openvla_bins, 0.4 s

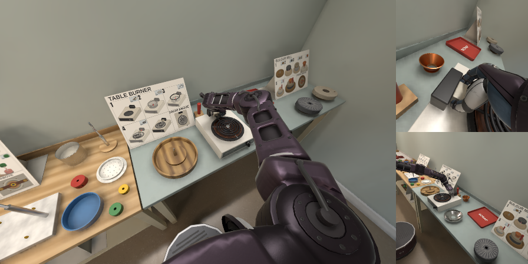R 110 -118 814, -14 42 90, 88 -36 31, 39, tips 12 13 104, 17 65 105, 4 65 105, -10 66 102, -23 64 91. Base. Head -29 49. Camera 638, 0 -66 -75

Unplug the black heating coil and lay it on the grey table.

128 128 128 128 128 128 71 129 138 126 128 123 127 128 126 128 128 125 128 128 127 128 128 128 128 128 128
